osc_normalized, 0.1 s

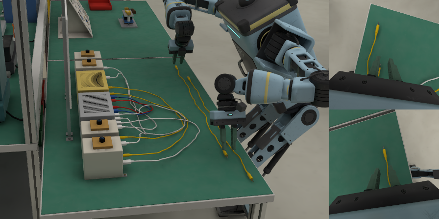R 347 -236 61, 0 -42 -91, -100 1 0, 24. L 348 548 59, -1 43 -90, 100 1 0, 23. Base. Camera 862 1825 868, -20 -87 -45, -98 20 5

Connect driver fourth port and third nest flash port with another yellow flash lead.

[0.000, 0.000, 0.000, 0.000, 0.000, 0.000, 0.57, 0.000, 0.000, 0.000, 0.000, 0.000, 0.000, 0.59, -0.014, -0.069, 0.000]
